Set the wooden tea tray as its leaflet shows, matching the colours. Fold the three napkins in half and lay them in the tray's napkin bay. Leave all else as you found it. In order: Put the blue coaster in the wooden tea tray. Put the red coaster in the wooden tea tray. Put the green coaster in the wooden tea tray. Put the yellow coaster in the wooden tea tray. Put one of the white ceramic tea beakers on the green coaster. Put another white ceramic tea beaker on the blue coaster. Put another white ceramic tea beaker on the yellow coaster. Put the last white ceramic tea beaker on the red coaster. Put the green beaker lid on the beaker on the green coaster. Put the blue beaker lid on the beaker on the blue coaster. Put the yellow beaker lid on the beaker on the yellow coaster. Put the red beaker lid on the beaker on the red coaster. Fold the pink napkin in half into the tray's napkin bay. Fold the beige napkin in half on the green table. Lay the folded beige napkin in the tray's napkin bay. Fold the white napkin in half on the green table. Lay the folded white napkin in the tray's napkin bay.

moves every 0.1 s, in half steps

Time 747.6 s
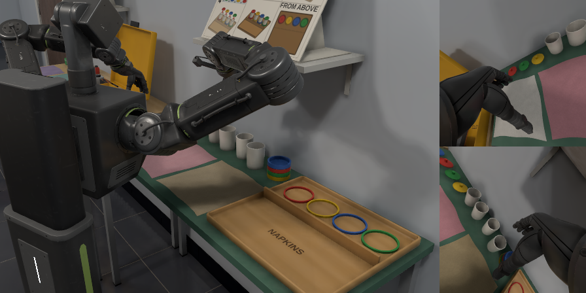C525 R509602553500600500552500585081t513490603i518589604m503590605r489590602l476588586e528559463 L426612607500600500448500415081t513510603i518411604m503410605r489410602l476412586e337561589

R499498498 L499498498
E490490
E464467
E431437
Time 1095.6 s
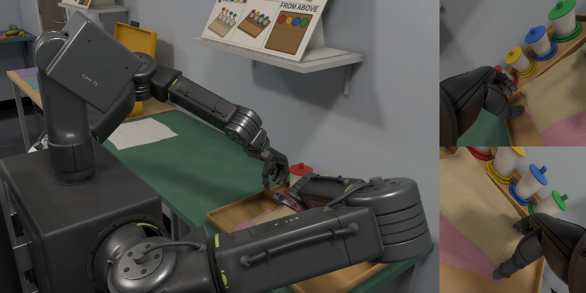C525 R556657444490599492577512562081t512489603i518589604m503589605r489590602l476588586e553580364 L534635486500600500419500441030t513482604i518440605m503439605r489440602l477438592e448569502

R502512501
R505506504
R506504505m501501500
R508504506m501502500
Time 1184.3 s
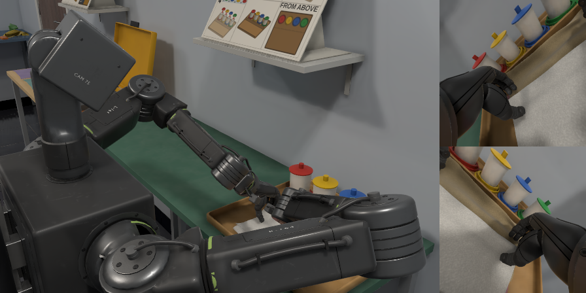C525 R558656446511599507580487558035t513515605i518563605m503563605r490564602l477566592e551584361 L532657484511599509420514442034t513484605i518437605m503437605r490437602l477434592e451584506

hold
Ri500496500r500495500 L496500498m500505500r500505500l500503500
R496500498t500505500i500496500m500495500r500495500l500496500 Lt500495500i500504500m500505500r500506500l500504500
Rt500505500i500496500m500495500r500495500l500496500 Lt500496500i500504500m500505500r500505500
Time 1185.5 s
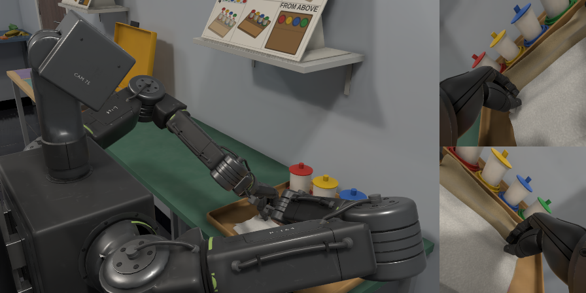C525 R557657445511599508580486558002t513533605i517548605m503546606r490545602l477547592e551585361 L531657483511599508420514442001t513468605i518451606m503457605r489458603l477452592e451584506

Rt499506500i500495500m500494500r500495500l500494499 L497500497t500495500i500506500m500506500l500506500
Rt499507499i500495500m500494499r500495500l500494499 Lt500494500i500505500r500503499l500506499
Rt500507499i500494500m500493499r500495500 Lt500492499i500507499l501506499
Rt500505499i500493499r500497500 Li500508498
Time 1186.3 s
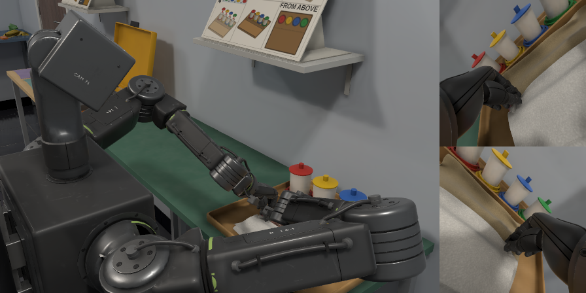C525 R557657445512599508580486558000t513534606i517543606m503541606r489538602l476540591e551585361 L531657483511599508420514442000t514466606i519456606m503460607r489462602l477461591e450584506

hold
Rt502530487 Lr501502499
Lm500508495
hold
hold
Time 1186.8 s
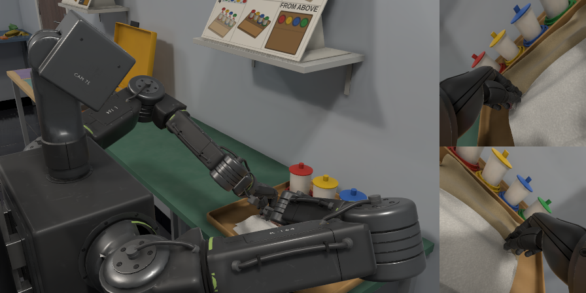C525 R557657445512599508580486558000t515535606i518545606m507543607r489538602l476540591e551585361 L531658483511599508420514442000t514463605i521456606m504460607r490463601l477461591e450584506

hold
hold
hold
hold
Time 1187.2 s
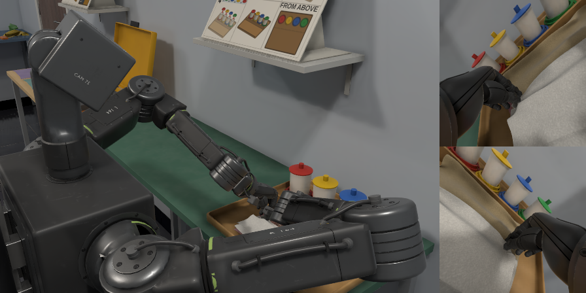C525 R557657445512599508580486558000t515535606i518545606m507543607r489538602l476540591e551585361 L531657483511599508420514442000t514462605i521456606m504459607r490464601l477461591e450584506

hold
hold
hold
hold
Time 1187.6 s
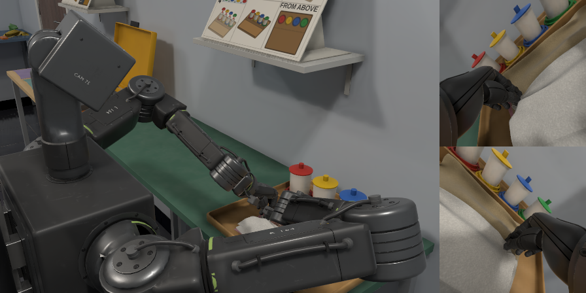C525 R557657445512599508580486558000t515535606i518545606m507543607r489538602l476540591e551585361 L531658483511599508420514442000t514461605i521456606m504459607r490464601l477461591e450585506

hold
hold
hold
R498492499499500502500 L498492499
R498486499 L498486499499500502500
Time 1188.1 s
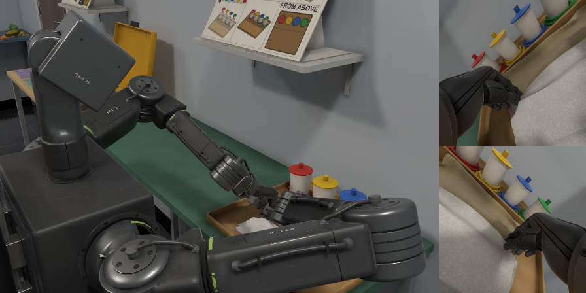C525 R557657445511599508580486558000t515535606i518545606m507543607r489538602l476540591e551585361 L531657483511599508420514442000t514461605i521456606m504459607r490464601l477461591e450584506

R498480499498500504500 L500480500
R498478499 L500478500498500504500
R500478500497500503500 L499478502
R500478500497500503500e496478498 L499478502498500504500
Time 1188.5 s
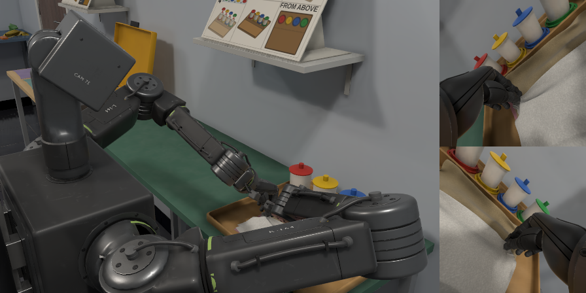C525 R557654445510599507581488558000t515535606i518545606m507543607r489538602l476540591e551583360 L531654483510599507420512442000t514461605i521456606m504459607r490464601l477461591e450583506

R500478500497500503500 L499478502497500503500e500482496
R498478499498500505500 L502476501497500503500
R500478500 L502476501
R500478500498500504500 L500476500498500504500
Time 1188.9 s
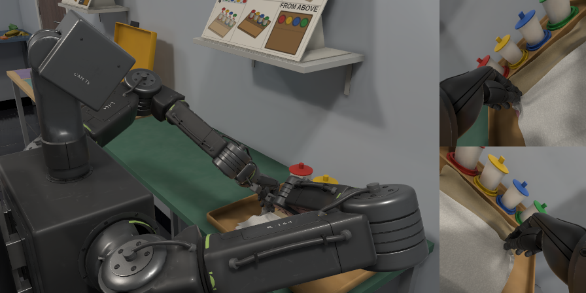C525 R557651445508600506581490558000t515535606i519545606m507543607r489538602l476540591e550580360 L531651484508600505420510441000t514461605i521456606m504459607r490464601l477461591e449580505

R500478500497500503500 L500478500498500504500
R500478500497500503500 L500480500498500504500
L500484500
R498490499
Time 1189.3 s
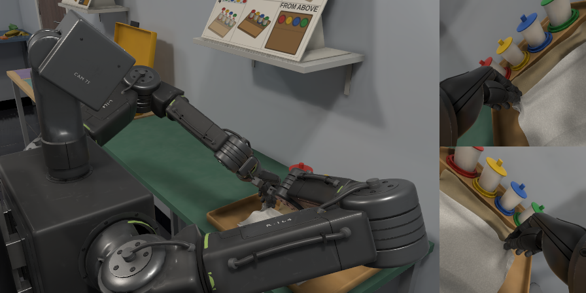C525 R558648445506600504581493558000t515535606i519545606m507543607r489538602l476540591e550578360 L531648484506600505419508441000t514461605i521456606m504459607r490464601l477461591e449578505

hold
hold
hold
R502496501 L501496503499500502500
R504492502499500502500 L507492505
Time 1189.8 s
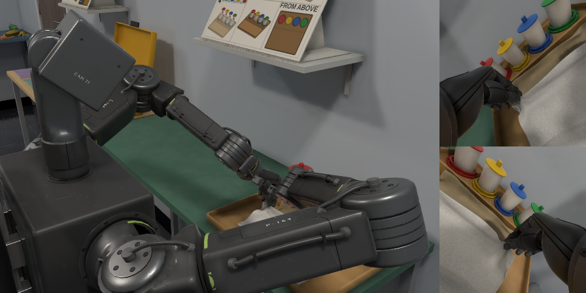C525 R558647445505600504581493558000t515535606i519545606m507543607r489538602l476540591e550578360 L531647484506600504419507441000t514461605i521456606m504459607r490464601l477461591e449577505

R507488505 L510488507
R507488505498500504500 L512488507497500501500
R507486505 L512488507497500503500
R507486505 L512488507
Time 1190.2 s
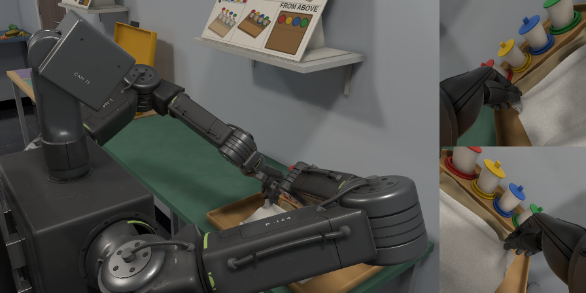C525 R559646446504600503581495559000t515536606i519545606m507543607r489538602l476540591e550577360 L533646485505600503419506441000t514461605i521456606m504459607r490464601l477461591e449577505

R507486505497500501500 L511486509
R507488505497500503500 L511486509499500502500
R508486506 L511486509
R508486506 L512486507498500504500
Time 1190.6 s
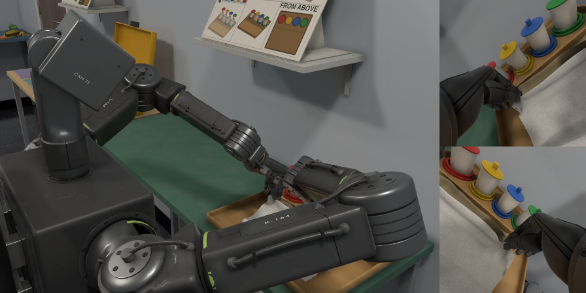C525 R560644447503600502581497559000t515536606i519545606m507543607r489538602l476540591e549576361 L535644486503600502419504441000t514461605i521456606m504459607r490464601l477461591e450576504

R507486505499500502500 L512486507
R507486505 L512486507498500504500
R507486505498500504500 L512488507
R507486505 L512488507497500501500
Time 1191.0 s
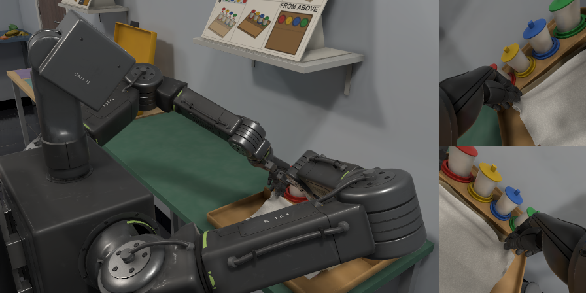C525 R562642448501600501581498559000t515536606i519545606m507543607r489538602l476540591e549576361 L538642488501600501419502441000t514461605i521456606m504459607r490464601l477461591e451576503

R507488505 L512488507497500501500
R507488505497500501500 L512488507
L508490506499500502500
hold
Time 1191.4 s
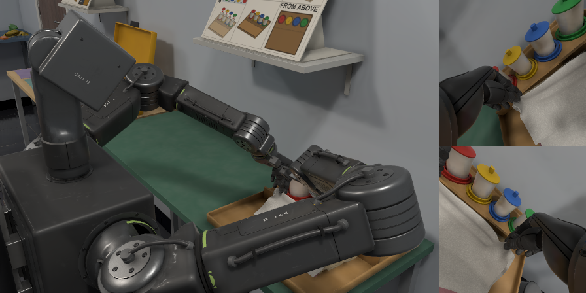C525 R563640449500600500581500559000t515536606i519545606m507543607r489538602l476540591e549575362 L540640489500600500419500441000t514461605i521456606m504459607r490464601l477461591e452576503

hold
hold
hold
hold
R495496496 L493496495e502492496
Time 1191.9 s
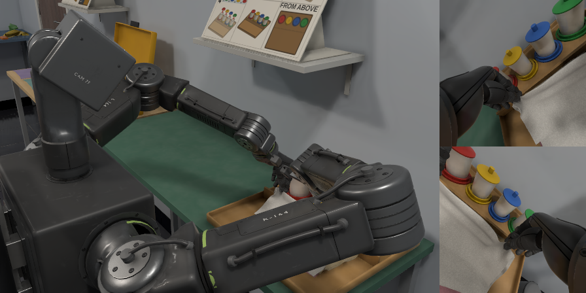C525 R563640449500600500581500559000t515536606i519545606m507543607r489538602l476540591e549575362 L540640489500600500419500441000t514461605i521456606m504459607r490464601l477461591e452576503

R490494493 L488492493
R487490490 L483488488
R485488489 L481488487
R485488489e497488492 L480488487
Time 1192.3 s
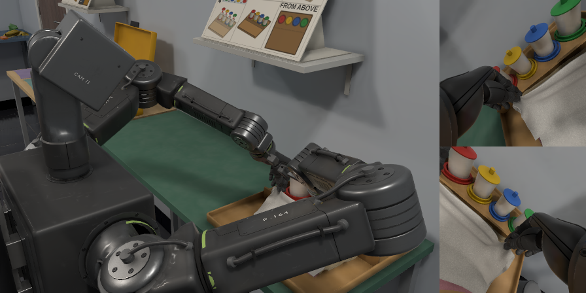C525 R561639448500600500581500559000t515536606i519545606m507543607r489538602l476540591e549574361 L538639488500600500419500441000t514461605i521456606m504459607r490464601l477461591e451574503

R485488489 L481488487
R485488489 L481488487
R483490488499498502500 L481488488
R483490488 L480488487
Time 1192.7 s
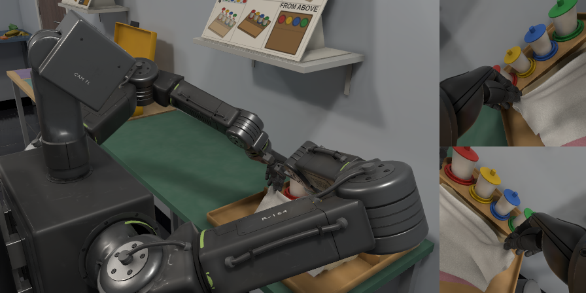C525 R559637446500600500581500559000t515536606i519545606m507543607r489538602l476540591e548572360 L535637486500600500419500441000t514461605i521456606m504459607r490464601l477461591e449573503

R483490488 L480488487
R483490488 L480490487
R483492488 L481492487
R483492488 L482494486499500502500
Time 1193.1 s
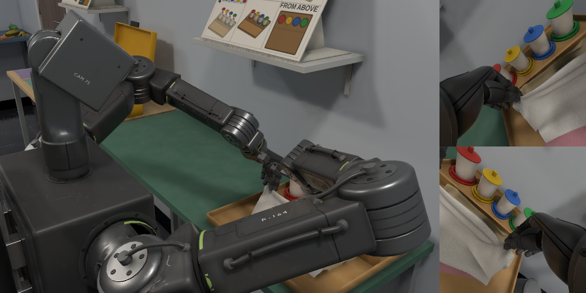C525 R557636445500600500581500559000t515536606i519545606m507543607r489538602l476540591e548572358 L532636484500600500419500441000t514461605i521456606m504459607r490464601l477461591e447572504

R485494489 L482494486
R485494489 L482496486
R485496489 L481496487
R483496488 L481496487
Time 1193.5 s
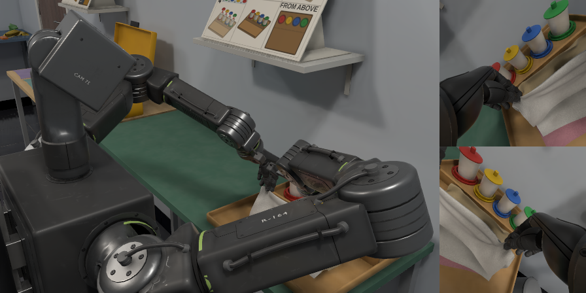C525 R554635443500600500581501559000t515536606i519545606m507543607r489538602l476540591e548571356 L530635482500600500419500441000t514461605i521456606m504459607r490464601l477461591e446571504

R483496488 L480496487
R483496488 L481496487
R483496488 L481498487
R485496489 L481498487e494492499
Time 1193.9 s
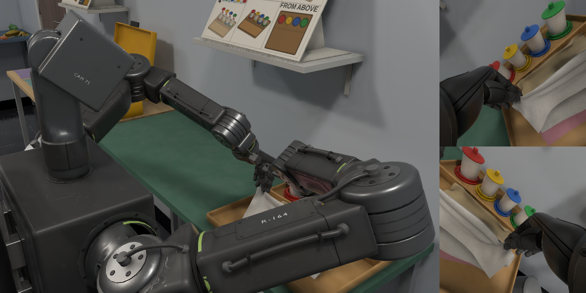C525 R552635441500600500581500559000t515536606i519545606m507543607r489538602l476540591e548571355 L527635480500600500419500441000t514461605i521456606m504459607r490464601l477461591e445570504

R484498491 L480498487
R485498489 L481496487
R485498489e497492497 L483496488
R488498493 L487498490
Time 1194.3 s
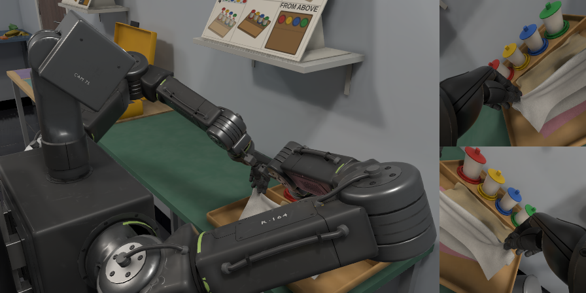C525 R550634440500600500581500559000t515536606i519545606m507543607r489538602l476540591e548570354 L524634478500600500419500441000t514461605i521456606m504459607r490464601l477461591e443569504

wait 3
L498498499
hold
hold
R495502496 L497504497
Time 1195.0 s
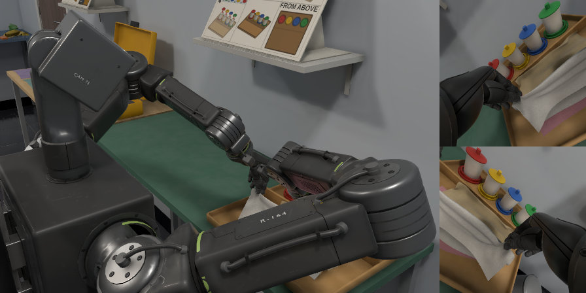C525 R549634440499600500581501559000t515536606i519545606m507543607r489538602l476540591e547569354 L524634478499600500419499441000t514461605i521456606m504459607r490464601l477461591e443569504

R493508495503502499500 L495508496501500498500
R493512495 L493512495
R493514495 L493514495
R497516497 L495516498
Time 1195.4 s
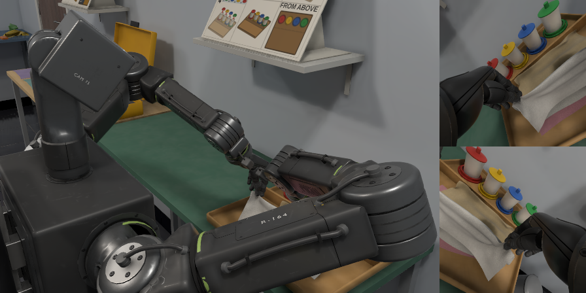C525 R549636439500600501581500559000t515536606i519545606m507543607r489538602l476540591e548570354 L523636477500600500419500441000t514461605i521456606m504459607r490464601l477461591e443570505

R498516499 L496516498
R502518501 L500516500
R503518503 L504516502
R505518504 L505518504
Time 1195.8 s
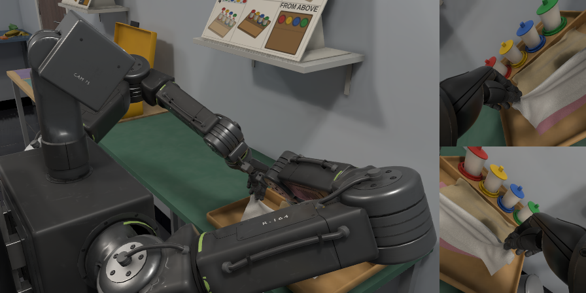C525 R549639439500600501581500559000t515536606i519545606m507543607r489538602l476540591e548572355 L523639477500600500419500441000t514461605i521456606m504459607r490464601l477461591e444571505

R507516505 L507518505
R508516506 L507516505
R508516506 L508516506
R508514506 L508514506
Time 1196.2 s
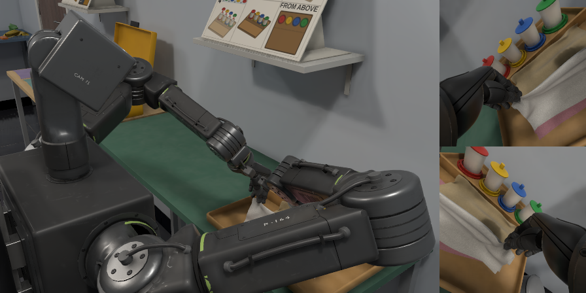C525 R550642440500600501581500559000t515536606i519545606m507543607r489538602l476540591e549574356 L525642478500600500419500441000t514461605i521456606m504459607r490464601l477461591e445573505

R510514507 L508514506
R510514507 L509514508
R510514507 L509514508
R510514507 L509514508
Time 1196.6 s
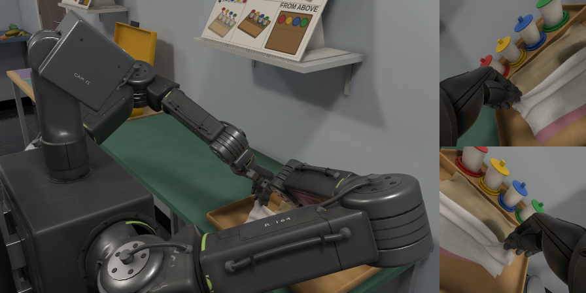C525 R552644441500600501581500559000t515536606i519545606m507543607r489538602l476540591e549575357 L526644480500600500419500441000t514461605i521456606m504459607r490464601l477461591e447575505

R510514507 L508514506
R509514508 L508514506e510506498
R509514508 L510514507e511504496
R510514507 L510514507
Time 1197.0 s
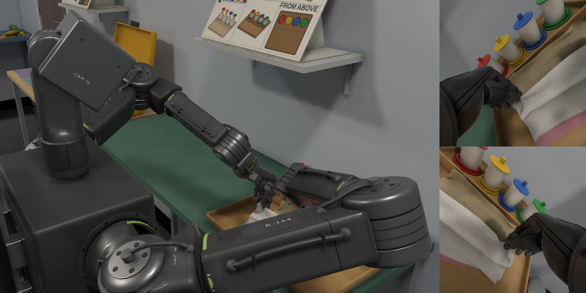C525 R554647443500600501581500559000t515536606i519545606m507543607r489538602l476540591e550577358 L528647481500600500419500441000t514461605i521456606m504459607r490464601l477461591e448576505

R510512507 L509514508
R510512507 L509514508
R510512507 L508512506
L505508504
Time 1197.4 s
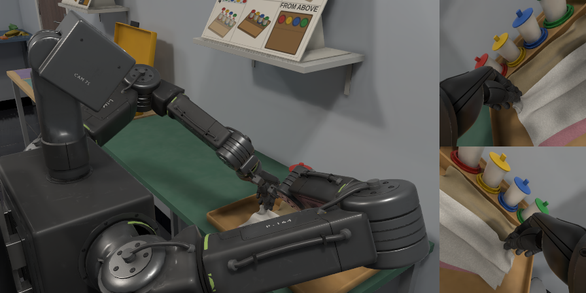C525 R556649444500600501581500559000t515536606i519545606m507543607r489538602l476540591e550578360 L530649482500600500419500441000t514461605i521456606m504459607r490464601l477461591e449577505

hold
hold
hold
hold
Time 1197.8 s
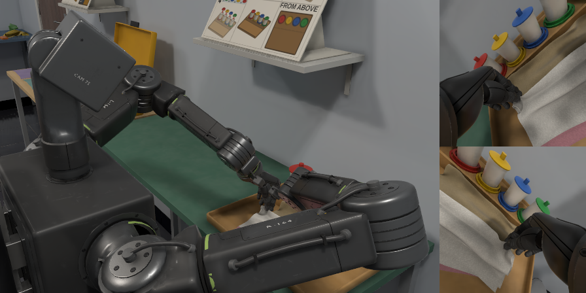C525 R557650444500600501581500559000t515536606i519545606m507543607r489538602l476540591e550579360 L530650483500600500419500441000t514461605i521456606m504459607r490464601l477461591e449578505

hold
R501500503e498496510 L502500501
R505502504 L504502502
R506502507 L505504504
R508504508 L505504504
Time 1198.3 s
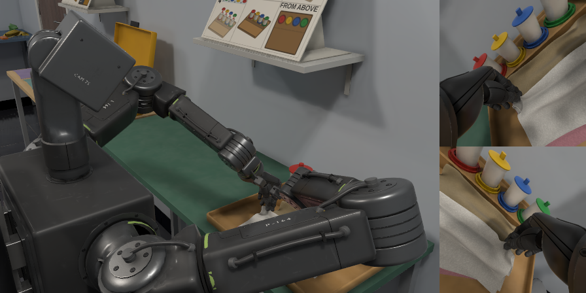C525 R557650445500600501581500559000t515536606i519545606m507543607r489538602l476540591e550578361 L531650483500600500419500441000t514461605i521456606m504459607r490464601l477461591e450578504

R508504508 L505504504
R508504506 L505504504
R508502506499500497500 L507504505
R508502506 L507504505
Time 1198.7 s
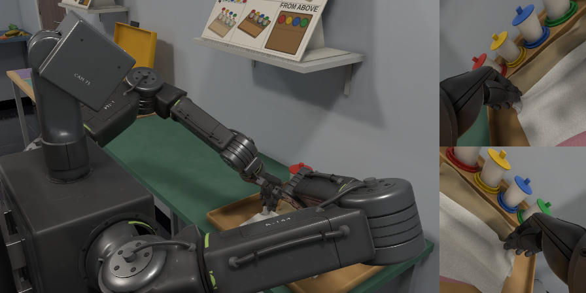C525 R559651446500600500581500559000t515536606i519545606m507543607r489538602l476540591e550579362 L532651484500600500419500441000t514461605i521456606m504459607r490464601l477461591e450579504

R508504506 L505504504
R508504506 L505502502
L504502502
hold
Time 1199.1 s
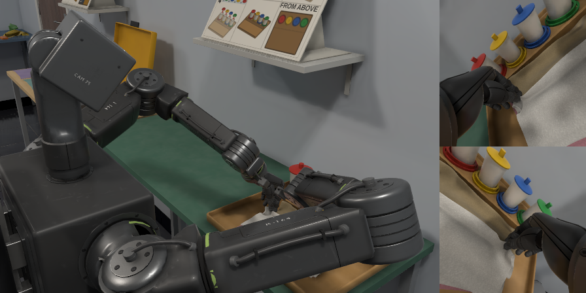C525 R561652447501600500581499559000t515536606i519545606m507543607r489538602l476540591e550580363 L533652485500600500419500441000t514461605i521456606m504459607r490464601l477461591e451579504

hold
L498498499
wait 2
Rt500525490i498487495m497491495r500502500l500502501 Lt501479491i495513495m500507496r499497501l499497501
Rt498506497i499500499m497503498r499510501l498510502 Lt500497498i497502498m499494499r499490502l497491502
Rt497485499i499514500m497518499r498523501l499523501 Lt499517500i497486500m499484499r498474503l498478501
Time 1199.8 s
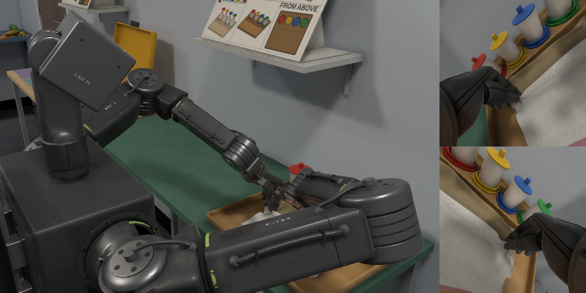C525 R561652448501600500581499559000t514536605i518547607m503543606r489544603l475545593e550580363 L533652485500600500419500441000t513462605i520455606m503456606r489458602l475455593e451579504

Rt498480500i500517500m500522500r500527501l501524500 Lt500525500i499481499m500480499r499476502l500477500
Rt499475498i500519498m500519499r500518499l502517499 Lt501527499i499479498m500483499r501484500
Rt500485499i500511499m500510499r502508498l502508499 Lt500516499i499487498m500488499r501493498l501492499
Rt500493499i500504499r501502499l501503499 Lt500506499i499495499m500494499r501496498l501496499
